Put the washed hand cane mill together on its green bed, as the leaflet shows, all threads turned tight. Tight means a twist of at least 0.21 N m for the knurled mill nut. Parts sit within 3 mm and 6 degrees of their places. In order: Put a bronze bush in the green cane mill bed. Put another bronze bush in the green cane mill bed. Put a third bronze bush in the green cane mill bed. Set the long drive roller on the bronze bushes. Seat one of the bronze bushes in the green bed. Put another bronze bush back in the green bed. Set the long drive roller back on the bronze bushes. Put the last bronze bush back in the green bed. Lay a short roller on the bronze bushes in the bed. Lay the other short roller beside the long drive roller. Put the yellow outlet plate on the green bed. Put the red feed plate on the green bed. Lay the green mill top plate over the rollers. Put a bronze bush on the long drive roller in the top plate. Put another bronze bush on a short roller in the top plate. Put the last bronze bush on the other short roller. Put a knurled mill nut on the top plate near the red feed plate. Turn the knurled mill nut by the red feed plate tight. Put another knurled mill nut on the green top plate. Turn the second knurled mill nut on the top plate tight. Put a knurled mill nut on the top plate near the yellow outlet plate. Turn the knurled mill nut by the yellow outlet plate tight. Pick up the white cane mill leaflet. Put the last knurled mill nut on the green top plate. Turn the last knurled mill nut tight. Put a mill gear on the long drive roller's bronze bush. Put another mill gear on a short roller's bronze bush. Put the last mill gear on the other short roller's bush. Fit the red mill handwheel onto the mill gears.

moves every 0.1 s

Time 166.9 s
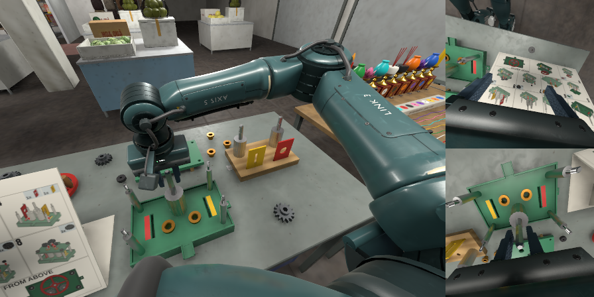C542 R467586315495599514406500465028e541525328 L406563264500600500407500464110e368532203 E479541

hold
hold
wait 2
R500490500
R500478500
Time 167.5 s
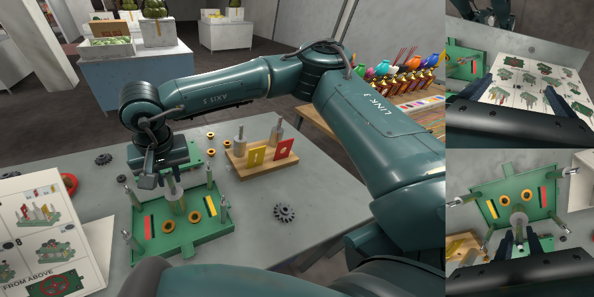C542 R467584315495599514406500465028e541524327 L406563264500600500407500464110e368532203 E479541

R500463501
R501450502500500500507
R503443505499500500500
R507444509498500499508
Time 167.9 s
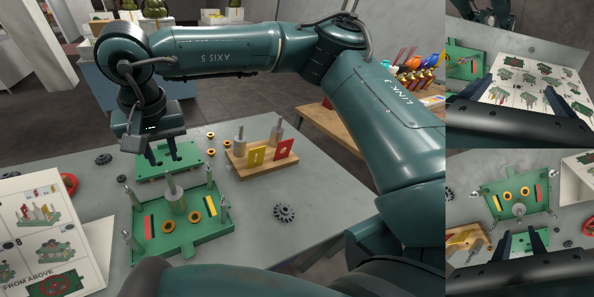C542 R467564316495599513406500465035e543515325 L406563264500600500407500464110e368532203 E479541

R517454521497500499500
R526466533497500499500
R533483542498500499500
R536495546498500499500
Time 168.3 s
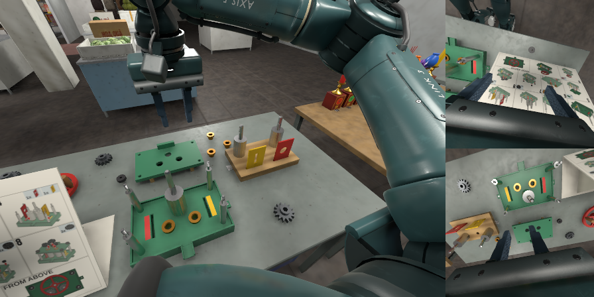C542 R478549329496599509407500465038e552512325 L406563264500600500407500464110e368532203 E479541

R537500548498500499500
R537501549498500499500
R537501549499500499500
R538500548499500499500
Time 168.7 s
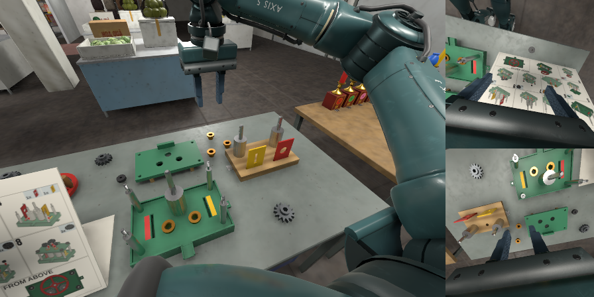C542 R494549350497600506407500464038e563516325 L406563264500600500407500464110e368532203 E479541

R538501548498500499500
R536505546498500499500
R533518543498500499500
R529531537498500499500
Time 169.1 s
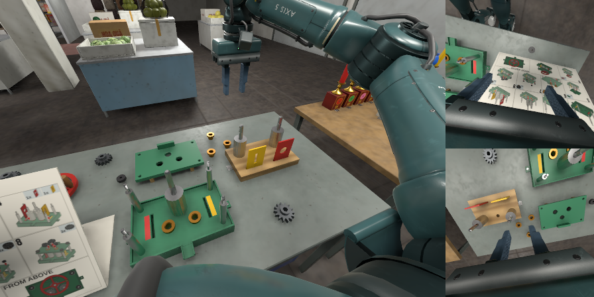C542 R510552370499600502407499464038e568520326 L406563264500600500407500464110e368532203 E479541

R520541526499500499500e505515503
R511545515499500499500
R505537506499500499500
R503526503
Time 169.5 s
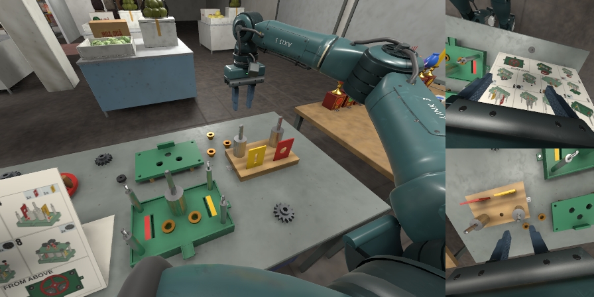C542 R516568378500600500407500464038e569527327 L406563264500600500407500464110e368532203 E479541

R501513501
hold
hold
hold
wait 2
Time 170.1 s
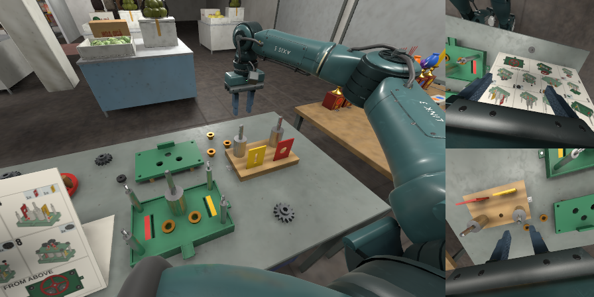C542 R516573378500600500406500465038e570528327 L406563264500600500407500464110e368532203 E479541

R500509500
R501518500
R502525500501500500500
R502526500
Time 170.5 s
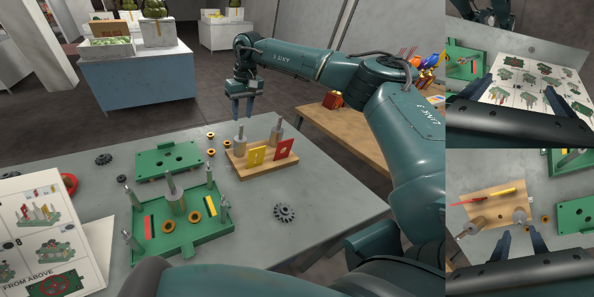C542 R517580378500600501407500465038e571531327 L406563264500600500407500464110e368532203 E479541

R501524499
R500520500
R500517500
R500515500
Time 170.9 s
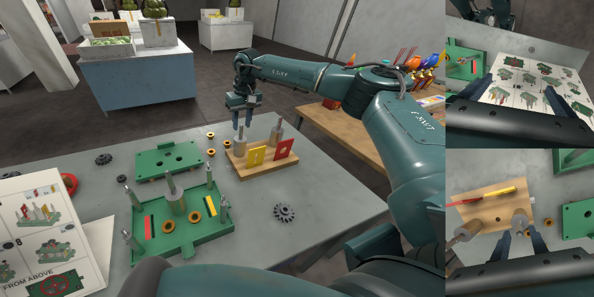C542 R517589378500600501407501465038e572535327 L406563264500600500407500464110e368532203 E479541

R500508500
hold
hold
R500500500500500501462
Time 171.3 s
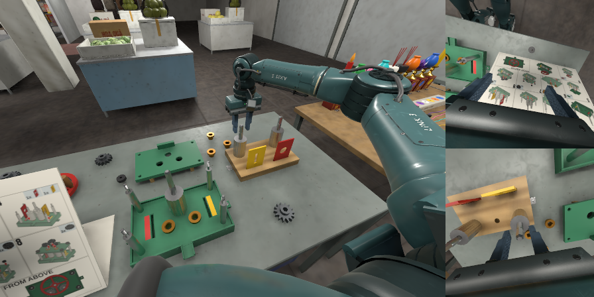C542 R517591378500600501407500464038e572536327 L406563264500600500407500464110e368532203 E479541

hold
R500500500500500500500
hold
hold
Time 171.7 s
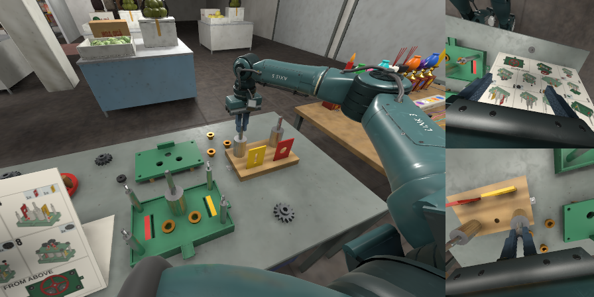C542 R517591378500600501407500464013e572536327 L406563264500600500407500464110e368532203 E479541

hold
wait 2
R500490500
R500477500
R499455501
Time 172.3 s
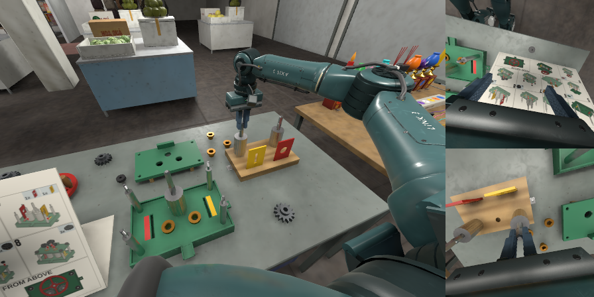C542 R517586378500600500406500465013e572535326 L406563263500600500407500464110e368532203 E479541

R500437499
R509435492501499500500
R521441484
R529447477
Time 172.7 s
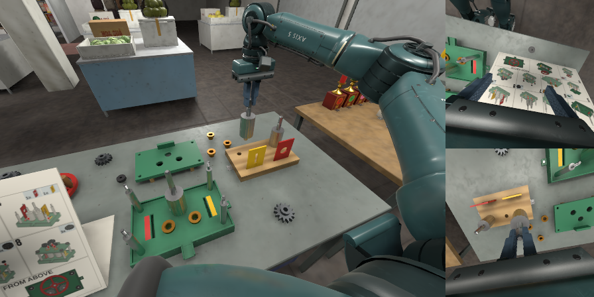C542 R523561373500600500407500464013e575525324 L406563263500600500407500464110e368532203 E479541

R526451472501499500500e528481484
R505466462e521480485
R483480453500499500500e511484490
R469492449e501489496
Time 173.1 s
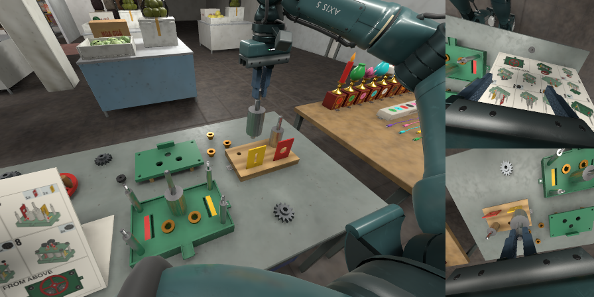C542 R523550356500600501407501462013e584518319 L406563264500600500407500464110e368532203 E479541

R464496448500499501500e494492500
R462497448500499500500e488492503
R461496447500498500500e482489504
R462497448e478488504
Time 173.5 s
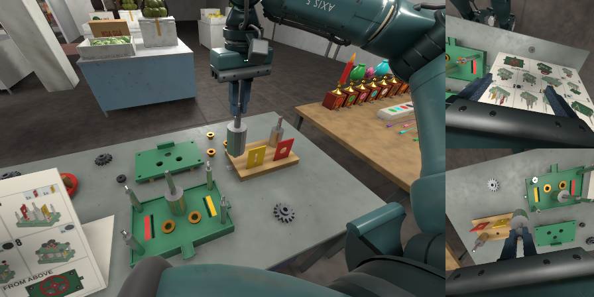C542 R509550337500600501408500461013e579514320 L406563264500600500407500464110e368532203 E479541

R463498448e474487504
R462497448500499500500e468485504
R462496447e464483502
R462497448e460483500
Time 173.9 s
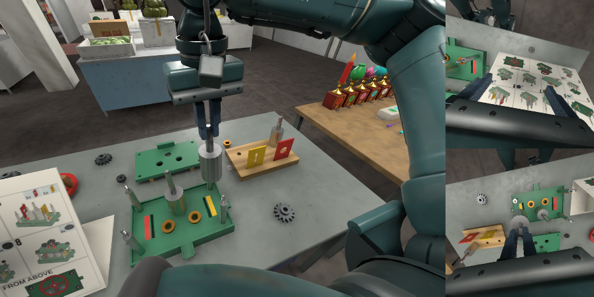C542 R493550315500600501409500459013e566508321 L406563264500600500407500464110e368532203 E479541

R462498449499499500500e456483498
R462502453e455486496
R462509461500499500500e453491495
R465524484500499500500e461505500
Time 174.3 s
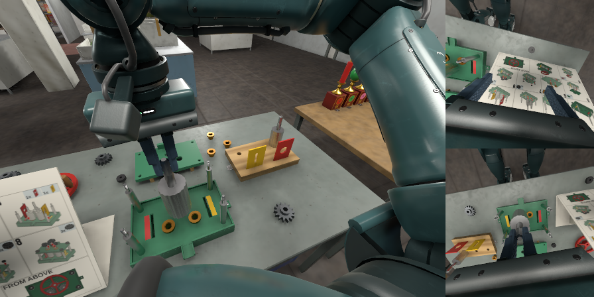C542 R475553294500600501409500458013e547503320 L406563264500600500407500464110e368532203 E479541

R467539506500499500500e469517505
R471546519500499500500e474524507
R474543519e478524506
R483533513e485518504
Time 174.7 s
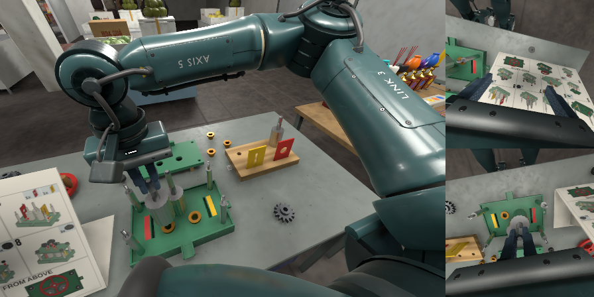C542 R463573300500600501410500457013e535512322 L406563264500600500407500464110e368532203 E479541

R492522506e493512503
R498509502e498506502
R500501501e500502501
Re501499500
hold
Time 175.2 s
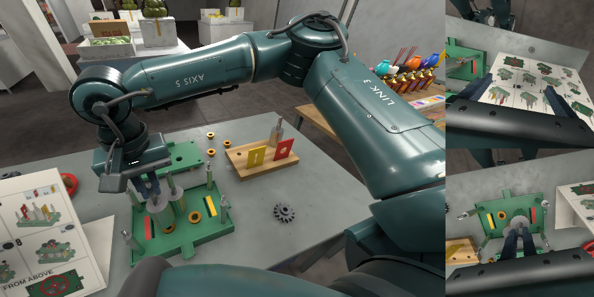C542 R462578301500600501410500457013e533516323 L406564264500600500407500464110e368532203 E479541

hold
hold
hold
R501495500
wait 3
R500498499
